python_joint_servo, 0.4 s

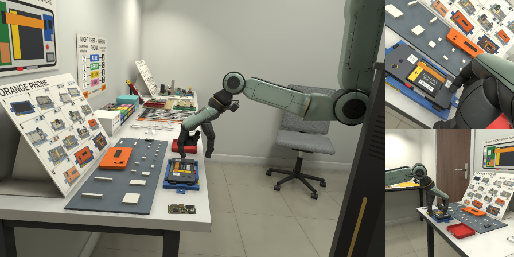R joints -44 -11 112 9 -70 -17, 332 310 50, -4 -6 -100, 50 86 -8, 40, tips 20 15 149, 19 97 150, 8 53 90, -14 49 80. Torso joints 700. Base. Camera -387 771 376, 82 -50 -27, -50 -86 8
arm.servo_j([-0.767, -0.193, 1.963, 0.160, -1.221, -0.290])
arm.gripper.move(0.040)
arm.move_thumb(0.020, 0.015, 0.149)
arm.move_index(0.019, 0.097, 0.150)
arm.move_middle(0.008, 0.053, 0.090)
arm.move_ring(-0.014, 0.049, 0.080)
torso.move(0.700)
base.move(0.000, 0.000, 0.000)

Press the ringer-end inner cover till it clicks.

arm.servo_j([-0.767, -0.194, 1.937, 0.162, -1.196, -0.294])
arm.move_thumb(0.020, 0.016, 0.149)
arm.move_ring(-0.013, 0.049, 0.080)
